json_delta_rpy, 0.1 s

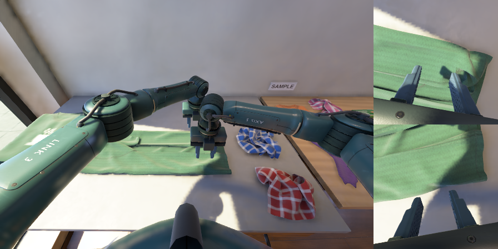R 436 -67 910, 0 1 -100, 0 -100 -1, 42. L 607 -40 906, 17 -1 -99, 1 -100 1, 44. Base. Head 0 41. Camera 113 0 1341, 75 0 -66, 0 -100 0

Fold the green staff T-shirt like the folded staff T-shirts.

{"base": {"forward": 0.0, "left": -15.0, "turn_left": -0.1}}
